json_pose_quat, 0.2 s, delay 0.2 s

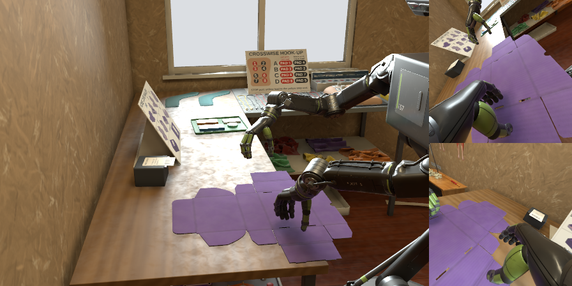R 519 -209 869, -3 38 -93, 96 28 8, 72, tips 15 3 124, 21 90 126, 4 91 125, -12 91 122, -27 91 108. L 477 135 797, 0 0 -100, -29 96 0, 55, tips 15 -10 125, 21 -80 125, 4 -80 126, -12 -81 122, -27 -83 109. Base. Camera 802 1171 1447, -8 -93 -36, -100 9 -2
{"right": {"position": [0.519, -0.209, 0.869], "rotation": [0.128, -0.581, -0.791, -0.145], "gripper": 0.072, "thumb": [0.015, 0.003, 0.124], "index": [0.021, 0.090, 0.126], "middle": [0.004, 0.091, 0.125], "ring": [-0.012, 0.091, 0.122], "little": [-0.027, 0.091, 0.108]}, "left": {"position": [0.477, 0.135, 0.797], "rotation": [0.000, 0.145, -0.989, -0.001], "gripper": 0.055, "thumb": [0.015, -0.010, 0.125], "index": [0.021, -0.080, 0.125], "middle": [0.004, -0.080, 0.126], "ring": [-0.012, -0.081, 0.122], "little": [-0.027, -0.083, 0.109]}, "base": [0.000, 0.000, 0.000]}

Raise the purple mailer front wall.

{"right": {"position": [0.472, -0.209, 0.851], "rotation": [-0.038, -0.489, -0.867, -0.093], "gripper": 0.073, "index": [0.021, 0.091, 0.125]}, "left": {"position": [0.480, 0.086, 0.798], "rotation": [-0.001, 0.036, -0.999, 0.001], "gripper": 0.052, "thumb": [0.015, -0.013, 0.125], "middle": [0.004, -0.081, 0.125]}}
